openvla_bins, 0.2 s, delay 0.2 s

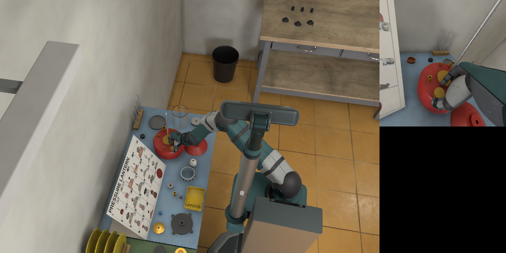R -94 111 1977, -27 66 71, -42 -74 52, 25, tips 15 19 124, 15 74 125, 7 44 74. Base. Camera 1763, 0 -58 -81

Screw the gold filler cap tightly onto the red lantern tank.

128 128 128 138 125 102 67 128 128 128 128 128 128 128 128 128 128 128 128
